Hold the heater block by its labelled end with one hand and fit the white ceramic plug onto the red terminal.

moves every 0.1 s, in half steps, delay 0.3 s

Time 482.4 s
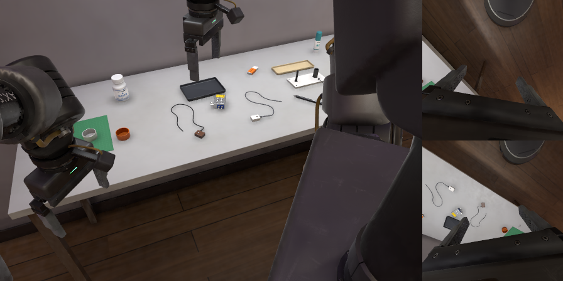C542 R497593424500600500459500409110e558513408 L440620341500600500459500409110e455524280

hold
R500504500 L500504500
R500514500e500514500 L500514500e500514500
R500526500e500528500 L500526500e500528500
R500540500e500540500 L500540500e500540500
R500550500e500546504 L500550500e498546502
R500552498e500548504 L500552498e498548502
R500548498e500546502 L500550500e498546500
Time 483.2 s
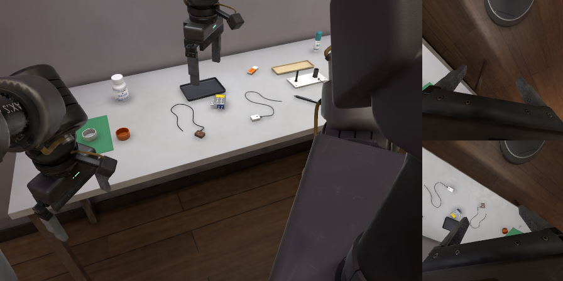C542 R497598425500600500459500409110e558518408 L440625342500600500459500409110e455529281

R500546498e500544500 L500546500e498546500
R500540500e500542498 L500540498e500542500
R500540500e500542498 L500540498e502542498
R500544500e500546500 L500544500e500544500
R500544498e500546500 L500544500e500546500
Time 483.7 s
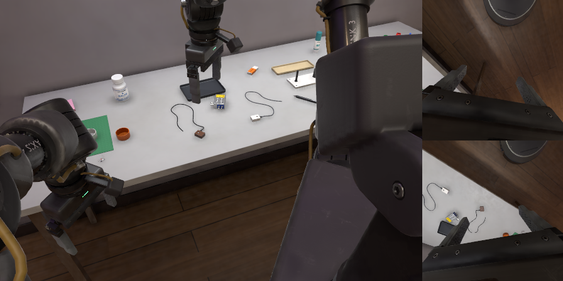C542 R497610424500600500459500409110e558530409 L440637341500600500459500409110e454541281

R500544500e500544500 L500544500e500544500
R500542500e500544500 L500542500e500544500
R500544500e500544500 L500544498e500544500
R500542498e500544500 L500544500e500544500
R500536500e500540496 L500536500e502540498
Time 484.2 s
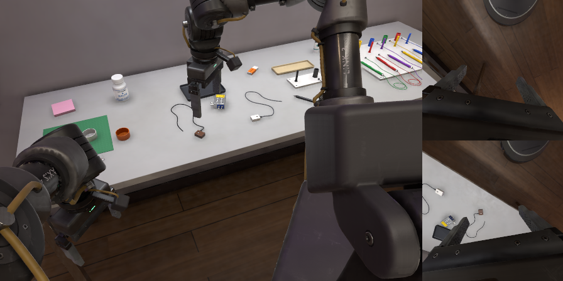C542 R497622425500600500459500409110e558541409 L440648341500600500459500409110e454552281

R500522500e500530494 L500522500e504530496
hold
hold
R500500498
hold
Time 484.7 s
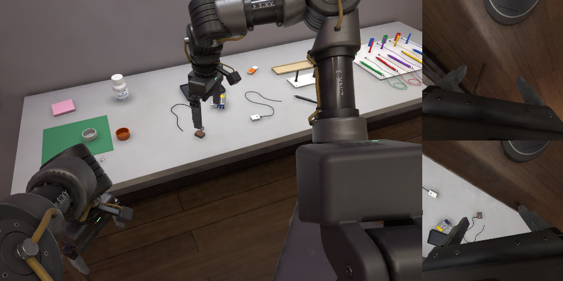C542 R497629425500600500459500409110e558550408 L440656342500600500459500409110e455560280

hold
R504504504500492500500 L500502500
R508506506500480500495
R513510515500460500500
R519516523500442500489
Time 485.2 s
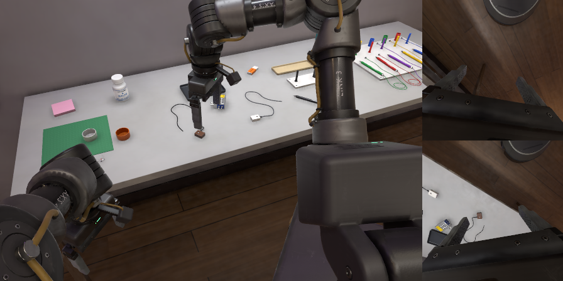C542 R497629425500600500460500408110e558550408 L440656341500600500459500409110e455560280

R525522531500424500500
R529524535500414500495
R530526537500408500500
R530526537502406500495
R532526537502406500500
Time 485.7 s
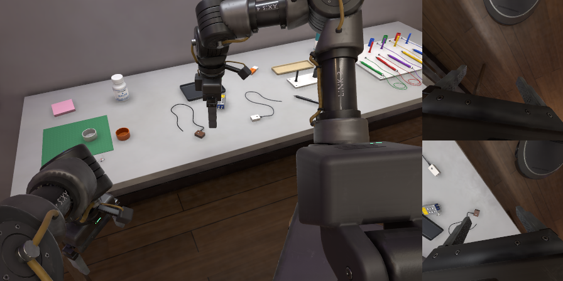C542 R502633431500600500513499401094e561551409 L440656342500600500459500409110e455560281

R530524537500408500494
R530524537500406500500
R530526537500406500495
R530526537502406502500
R530526537502406502494
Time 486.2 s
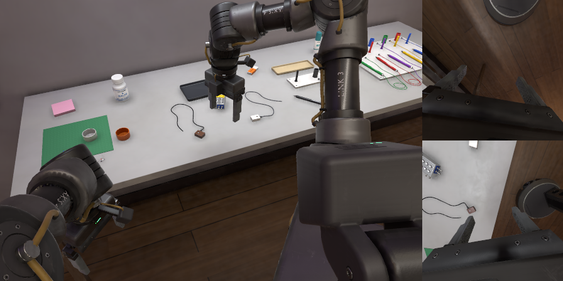C542 R510640441500600499581500442083e564552410 L440656342500600500459500409110e455560281

R530524537502406500500
R530524537500408498495
R530526537500406500500
R530526537500406500494
R532526537502406500500
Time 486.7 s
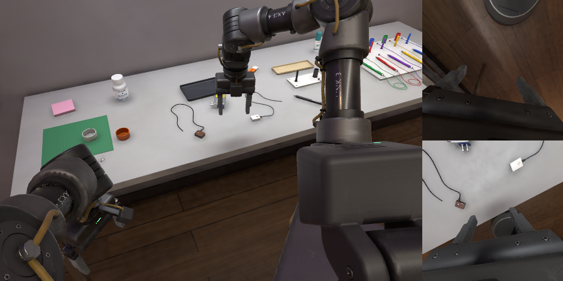C542 R518647450500600500598500521067e565554411 L440656341500600500459500409110e455560281

R532524537502408500495
R530524537500408500500
R529524535500408500495
R529524535500410502500
R529522533502414502497
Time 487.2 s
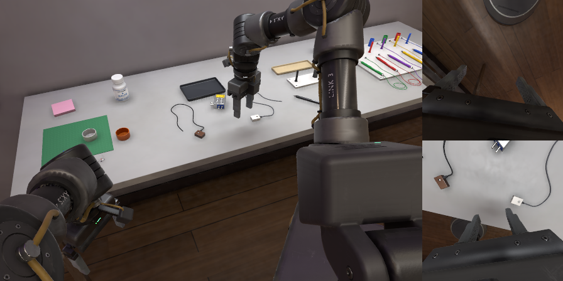C542 R526653460500600499551500586056e562555413 L440656341500600500459500409110e455560281

R525520529502426500500
R521516525500440500500
R515512517500454500500
R509510512500468500500
R506504506502482500500
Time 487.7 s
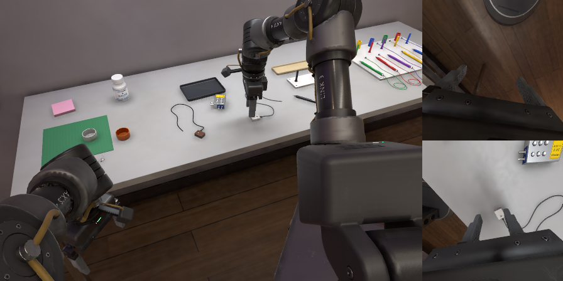C542 R533659468500600500485500599049e559557415 L440656342500600500459500409110e455560281

R502500502500492500497
R500500500500498500497
R500500500500500500497
hold
hold
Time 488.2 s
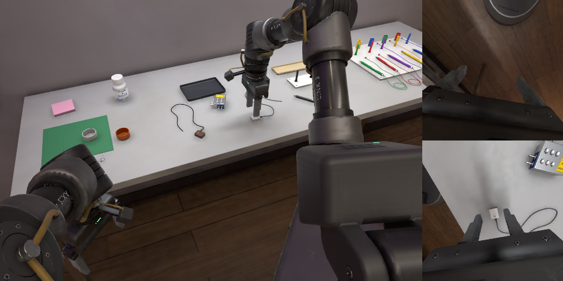C542 R534660470500600500469500595046e558558415 L440656341500600500459500409110e455560281

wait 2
R500504500
R500512500500500500496
R500522500
R500530500500502500492
R500534502
